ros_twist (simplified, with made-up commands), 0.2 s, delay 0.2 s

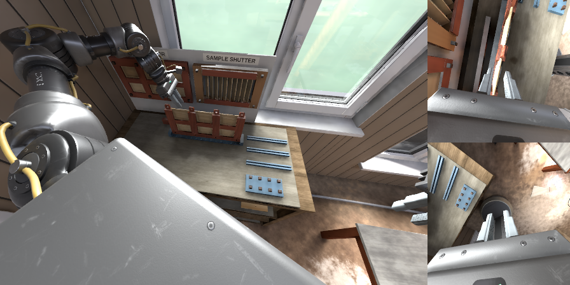R 380 -259 391, 0 -1 -100, -29 -96 1, 22. L 480 495 256, 18 -36 -92, -90 -43 0, 24. Base. Head 34 54. Camera 110 42 708, 48 33 -81, 56 -83 0

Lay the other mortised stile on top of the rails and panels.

right_twist: {linear: {x: 0.000, y: 0.000, z: 0.000}, angular: {x: 0.00, y: 0.00, z: 0.00}}
right_gripper: {position: 0.022}
left_twist: {linear: {x: 0.138, y: 0.028, z: -0.016}, angular: {x: 0.54, y: 0.30, z: 0.05}}
left_gripper: {position: 0.036}
cmd_vel: {linear: {x: 0.000, y: 0.000}, angular: {z: 0.00}}
head: {pan: 0.00, tilt: 0.00}
